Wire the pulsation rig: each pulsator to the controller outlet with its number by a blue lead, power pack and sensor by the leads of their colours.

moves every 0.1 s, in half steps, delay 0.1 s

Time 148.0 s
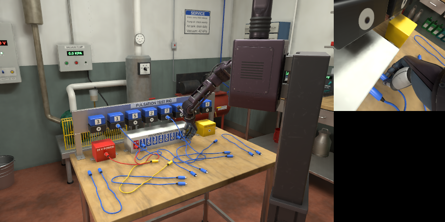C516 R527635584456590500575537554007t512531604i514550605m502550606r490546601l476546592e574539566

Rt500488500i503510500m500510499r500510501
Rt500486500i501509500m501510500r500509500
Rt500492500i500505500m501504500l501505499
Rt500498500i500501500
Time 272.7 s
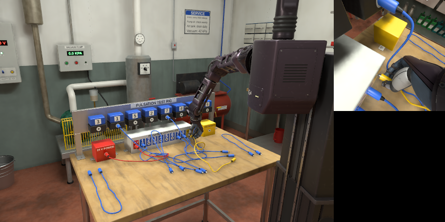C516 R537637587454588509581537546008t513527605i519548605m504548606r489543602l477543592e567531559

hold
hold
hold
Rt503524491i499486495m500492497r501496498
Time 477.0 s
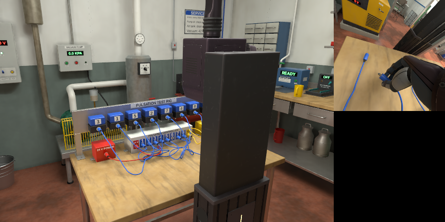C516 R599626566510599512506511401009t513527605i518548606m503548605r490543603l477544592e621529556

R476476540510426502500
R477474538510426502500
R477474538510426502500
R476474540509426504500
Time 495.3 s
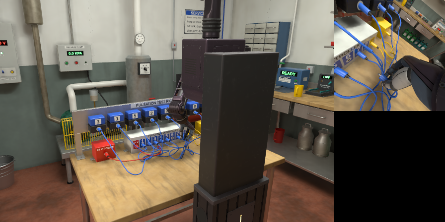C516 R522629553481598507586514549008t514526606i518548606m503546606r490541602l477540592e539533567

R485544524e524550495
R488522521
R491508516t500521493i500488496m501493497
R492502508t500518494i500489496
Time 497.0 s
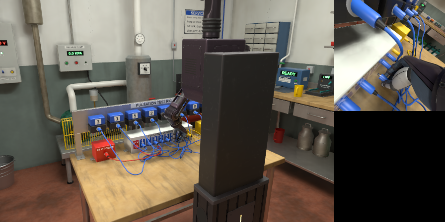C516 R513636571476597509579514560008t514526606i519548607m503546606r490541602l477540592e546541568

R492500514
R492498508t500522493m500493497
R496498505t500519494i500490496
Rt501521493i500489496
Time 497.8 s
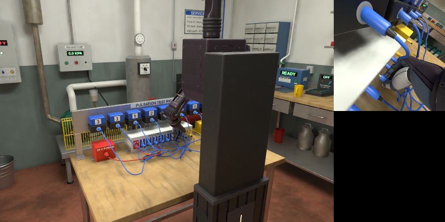C516 R512636573476597509579514560008t513526606i518547606m502546606r490541602l477540592e546541568

Rt504539480i498478490m502488494r501496498
R496498505t505543476i498476488m502486493
R494498504t505543475m501486492
R492498507t505543475
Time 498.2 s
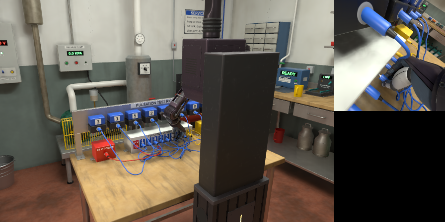C516 R512636573476597509579514560007t513527606i518547606m503546607r490541602l477540592e546541568

R490498509i498475487m502486492
R486498511
R483498514
R483498514
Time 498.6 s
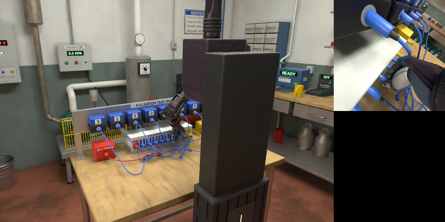C516 R511636574476597508579514560007t513527605i517548606m501545606r490540602l477540592e545541567

R482498516
R481498518
R482500520
R484500521
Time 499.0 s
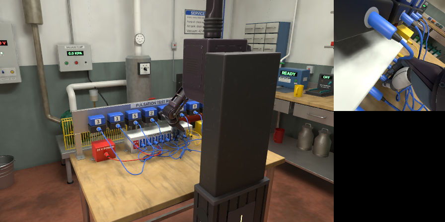C516 R510635575477597508579514560007t512527605i517548606m501545606r490540601l477540592e545542567

R488500517
R489500515
R492500508
R497500501
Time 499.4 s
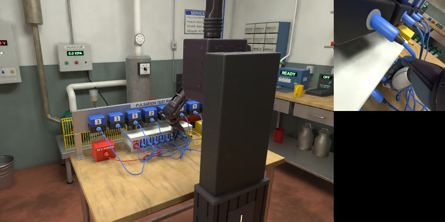C516 R511635575476597508579514560007t512527605i517548606m501546606r490541602l477540592e545541567

R502502495
R505502489
R505500489
hold
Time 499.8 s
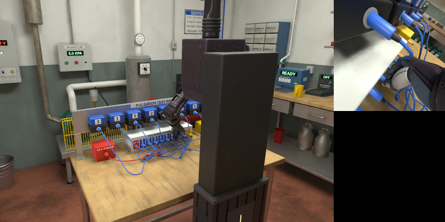C516 R511636575476597509578514560007t514527605i517548606m501545606r490540601l477540592e546541568

hold
R500498496500500500500
hold
hold
hold
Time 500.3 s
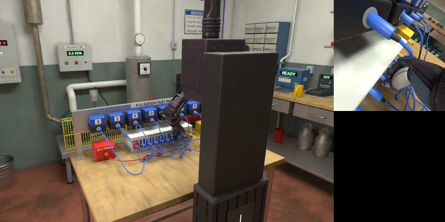C516 R511636575476597509578514561007t515527605i518548606m501545606r490540601l477540592e546541568

R499498497
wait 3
Rt504543476m503486493
Rt503538480i499478490m503489494r500500499l499502501
Rt500520492i500492496m501499497r500505500l498509501
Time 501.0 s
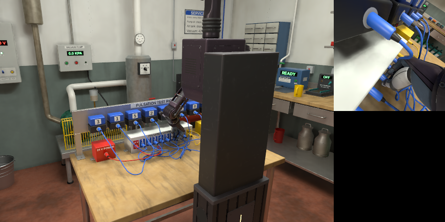C516 R511636575476597509578514560007t515527606i517548607m503546606r490540601l477540592e546541568

Rt498498498i500509499m500509498r499514501l499517501
Rt498491499i501513499m500509498r499517502l500519500
Rt498490500i500511499m500513500r500511500l501511499
Rt499492500i500506499m500513501r500508500l501506499
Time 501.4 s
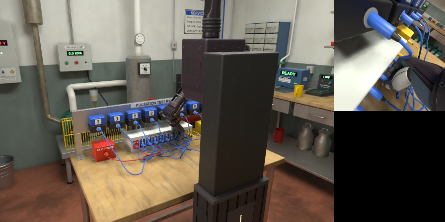C516 R511635574476597509578514560019t513523604i518558606m503551603r489555603l476558593e546541567

Rt500497500i500501500m500514502l501503499
Ri500499500m500513502
Rt500501500m500513502
Rt500501500i500499500m500513502
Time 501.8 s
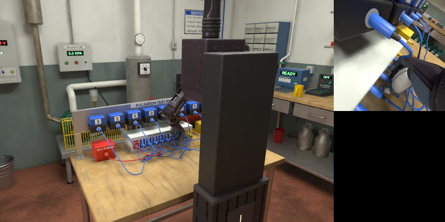C516 R510635574476597509578514560027t513518604i518560605m503556604r489560602l477562592e545541567

R508500501m500514502
R513500499
R518492493501500498500m500514502
R524480486m500515503
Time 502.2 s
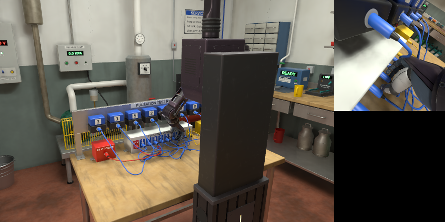C516 R511634573476597509578514560028t513519604i518560605m504559604r489560602l477562591e546540568

R528470471
R533460451e514472513
R540456430m500499500e493456510
R549456415498502499500m499495500e479456504
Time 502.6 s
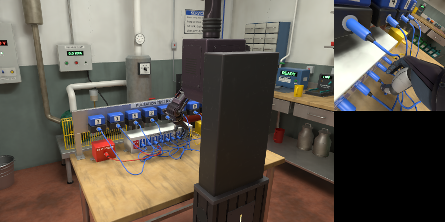C516 R518628566476597509578514560034t513519604i518560605m504571607r489560602l477562591e548534570

R556462418497510501500m499490499e476460500
R565466433497520503500m500491499e487468501
R572474456494532504500e513470510
R579482476490544507500m500497499e550484516
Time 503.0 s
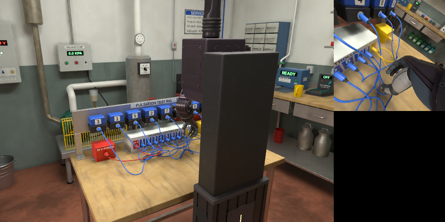C516 R530620551475596510584516552029t513519604i518560605m503562606r489560602l477562591e546527571

R581488490491550509500e586490523
R583490495493554510500e607498519
R581490499495554511500e624500512
R583492500494556513500e637494502
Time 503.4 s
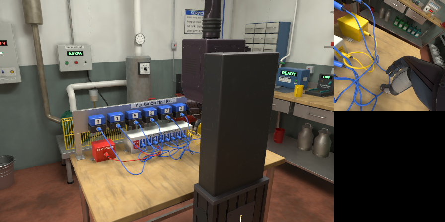C516 R547617549473595514595525518028t513519604i518560605m503560605r489560602l477562591e568526575

R581492499497554512500e641496488
R577492499499552513500e643496474
R566492499500546511500e635500462
R555492498500538509500e616502456
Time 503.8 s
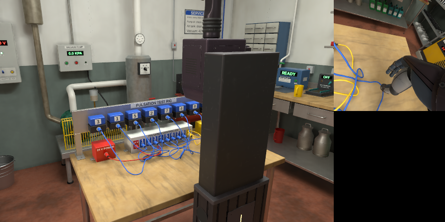C516 R564616550471593523592534480028t513519604i518560605m503560605r489560602l477562591e597525571

R538494497500526504500e583502462
R521498498501514503500e548502476
R506500501500506500500e524504486
R500500500500502500500
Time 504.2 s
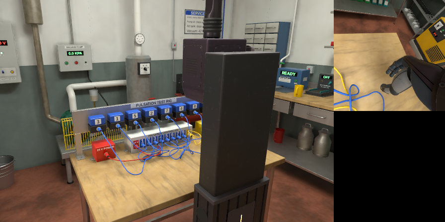C516 R572615550471592528586538465028t513519604i518560605m503560605r489560602l477562591e609526565

hold
hold
hold
hold
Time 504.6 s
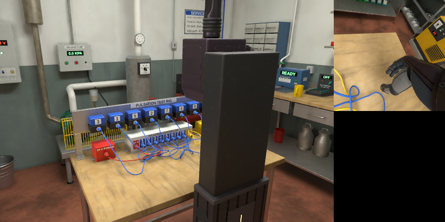C516 R572615550472592528586538464028t513519604i518560605m503560605r489560602l477562591e609526565

hold
hold
hold
hold
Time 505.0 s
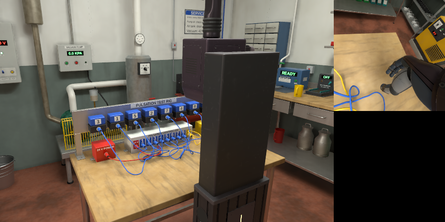C516 R572615550472592528586538465028t513519604i518560605m503560605r489560602l477562591e609526565

hold
hold
hold
hold
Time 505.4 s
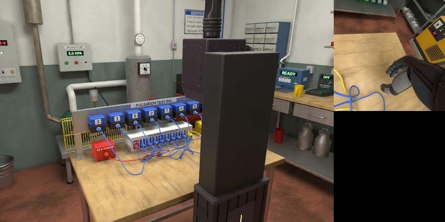C516 R572615550472592528586538465028t513519604i518560605m503560605r489560602l477562591e609526565

done
